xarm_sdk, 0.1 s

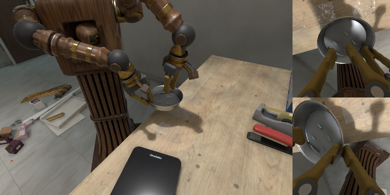R 418 255 96, -7 43 -90, 17 -88 -43, 4. L 407 343 140, -14 -15 -98, 69 -72 1, 22. Camera 916 208 499, -79 6 -61, 12 99 -6
right.set_servo_cartesian([418.3, 254.6, 96.3, -154.3, -0.9, 10.7])
right.set_gripper_position(32)
left.set_servo_cartesian([407.4, 343.4, 140.1, 179.3, 11.6, 43.6])
left.set_gripper_position(187)

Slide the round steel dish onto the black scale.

right.set_servo_cartesian([418.2, 254.7, 96.7, -154.1, -1.0, 10.7])
right.set_gripper_position(0)
left.set_servo_cartesian([381.9, 364.0, 160.3, 172.1, 8.6, 41.8])
